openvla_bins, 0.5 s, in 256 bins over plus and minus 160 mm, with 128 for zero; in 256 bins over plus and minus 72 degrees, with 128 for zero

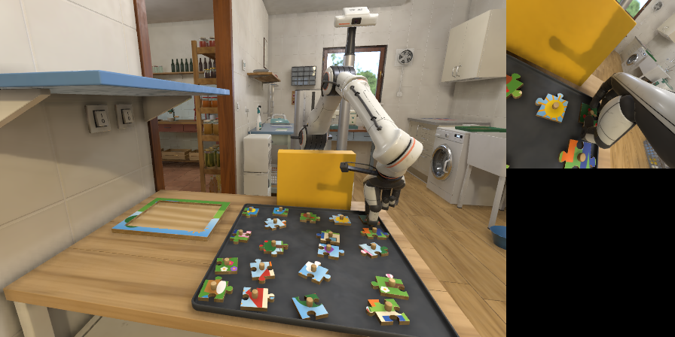R 370 162 793, 3 95 30, 34 -29 89, 9, tips 24 45 154, 25 89 156, 9 62 105, -15 57 94, -30 56 85. Base. Camera 377, -1 -97 -26

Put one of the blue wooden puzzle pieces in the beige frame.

128 127 128 128 129 128 0 128 134 128 129 122 128 128 128 128 128 128 128 128 128 128 128 128 128
